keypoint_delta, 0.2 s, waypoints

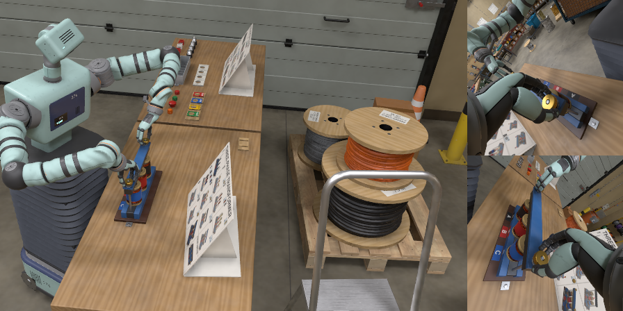R -311 1086 1351, 0 100 0, 57 0 82, 29, tips 12 18 105, 21 60 106, 5 60 106. L -289 1086 1618, 0 100 1, 46 -1 89, 30, tips 14 -18 104, 21 -60 105, 5 -60 106. Base. Camera 2085, 3 58 82, 100 -6 0

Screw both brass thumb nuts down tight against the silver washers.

R500500500515501488485501512t500498500i499502500m500502500 L500499501481501508519500488t499501500i500498500m500498500 B500500500
